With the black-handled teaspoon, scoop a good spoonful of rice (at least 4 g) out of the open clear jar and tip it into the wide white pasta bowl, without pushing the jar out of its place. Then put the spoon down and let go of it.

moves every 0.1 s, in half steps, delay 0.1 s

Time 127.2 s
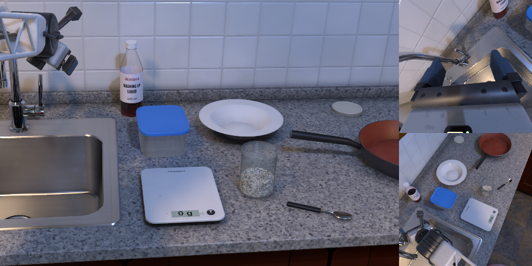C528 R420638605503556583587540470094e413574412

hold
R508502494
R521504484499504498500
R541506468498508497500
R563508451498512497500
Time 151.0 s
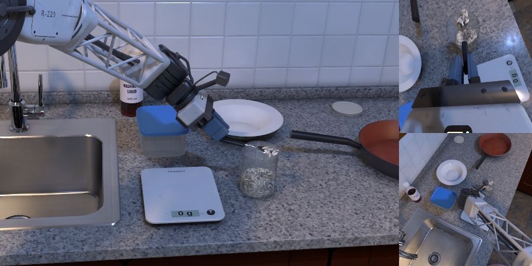C528 R520666564573568494492501400012e427558441

R491508501497500481500
R491510501498500479500e494522502
R491510501498500479500
R494508499498500482500
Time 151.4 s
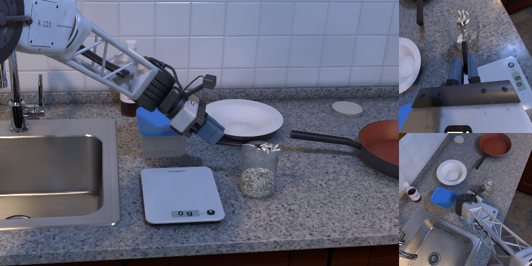C528 R518668565583556493492501400012e426562442

R497508499499500488500
hold
hold
hold
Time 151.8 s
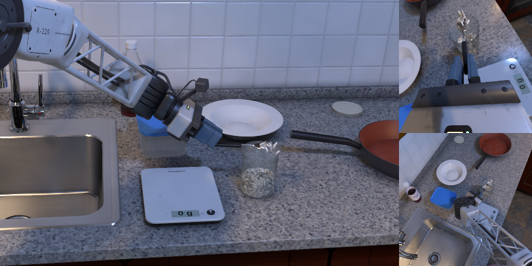C528 R518669564586551493492501400012e426564442

hold
R500500500499500498500
R498500501
R498498504500498500500
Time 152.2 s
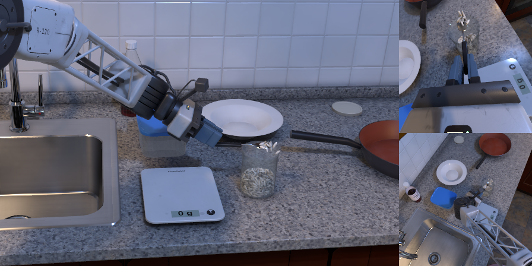C528 R518669565586551493492500400012e426564442

R498494508
R497488514500496500500
R493484522500492500500
R491482530500490500500
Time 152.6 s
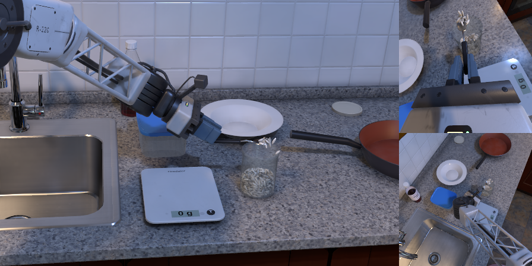C528 R517666568586551496495500400012e426563443

R491480540500490500500
R488478551500486500500
R485478560500484500500
R485482568499482498500
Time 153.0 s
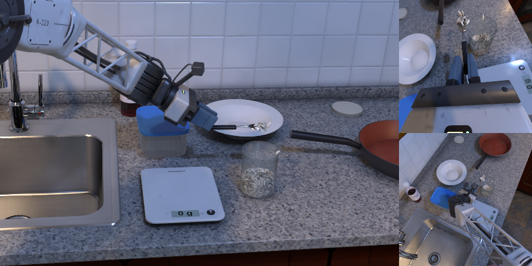C528 R515662576586551503503500400012e426562445

R486488572501480497500
R485494575502480499500
R485500575500482500500e504514535
R486502577500482500500e507516539
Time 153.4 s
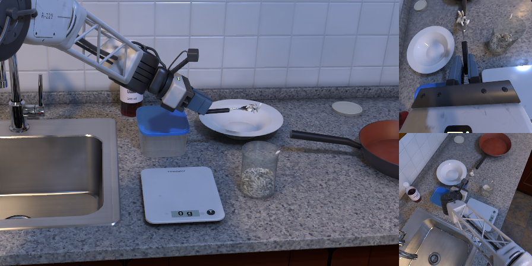C528 R511660594585550516518500402012e427564453

R486508577500482500500e507514543
R486514577499484503500e509514547
R488520575499484506500
R488524573497486509500
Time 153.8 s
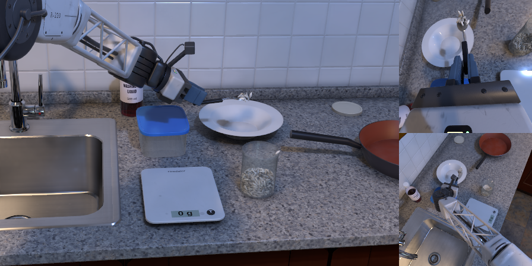C528 R508663610581552525530500405012e429567463

R490530567496490512500
R491536559494492513500
R495534549494494513500
R496530537496496512500
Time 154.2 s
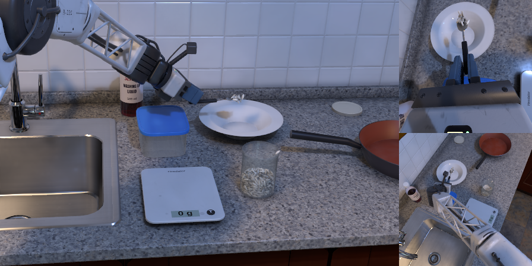C528 R506670623574561528536499407012e431569475

R498524526498498511500
R498516516498500508500
R500506507
hold
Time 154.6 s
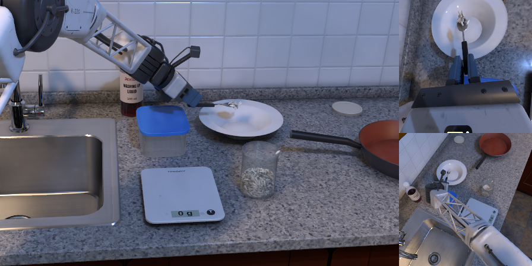C528 R506674627571565527536500407012e433570479

R500502500
hold
hold
R503498501500500507500
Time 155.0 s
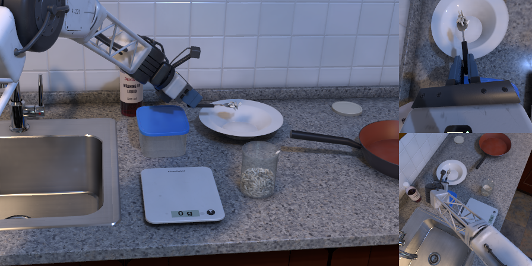C528 R506674627571565527536500407012e433570479

R504498502499502517500
R507496503501504526500
R509494503501506533500
R514494503503506537500
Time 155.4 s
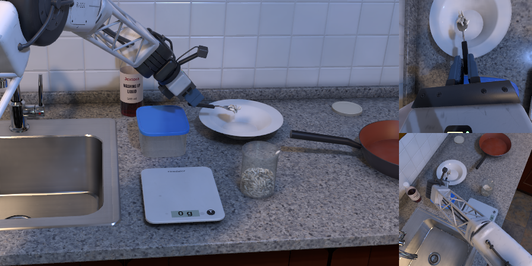C528 R507673628559577526533506406012e436566480

R515496504504508535500
R515494504509510535500
R515494504511512534500
R515494504512514533500
